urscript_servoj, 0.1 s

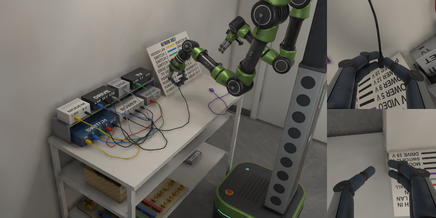R joints -3 -4 128 -42 -97 -94, 497 -277 970, 44 0 -90, -1 100 0, 25, tips 0 -21 146, 12 20 146, -12 21 147. L joints -11 8 104 -24 -83 -130, 556 159 883, 3 -12 -99, 77 64 -6, 5, tips 0 10 144, 12 -12 146, -12 -11 146. Torso joints 642. Base. Camera -380 1651 1764, 49 -71 -51, -81 -58 3
servoj([-0.0459, -0.0666, 2.2419, -0.7262, -1.7002, -1.6387]) # right
rq_move(205) # right
set_thumb([0.000, -0.021, 0.146]) # right
set_index([0.012, 0.020, 0.146]) # right
set_middle([-0.012, 0.021, 0.147]) # right
servoj([-0.1905, 0.1368, 1.8143, -0.4243, -1.4497, -2.2712]) # left
rq_move(245) # left
set_thumb([0.000, 0.010, 0.144]) # left
set_index([0.012, -0.012, 0.146]) # left
set_middle([-0.012, -0.011, 0.146]) # left
set_torso([0.642])
set_base([0.000, 0.000, 0.0000])

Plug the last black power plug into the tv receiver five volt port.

servoj([-0.0465, -0.0667, 2.2416, -0.7270, -1.7003, -1.6385]) # right
set_index([0.012, 0.021, 0.147]) # right
set_middle([-0.012, 0.020, 0.147]) # right
servoj([-0.0617, 0.2753, 1.7055, -0.5157, -1.5935, -2.0937]) # left
rq_move(255) # left
set_thumb([0.000, -0.005, 0.136]) # left
set_index([0.012, 0.001, 0.140]) # left
set_middle([-0.012, 0.003, 0.139]) # left
set_base([0.000, 0.000, -0.0002])
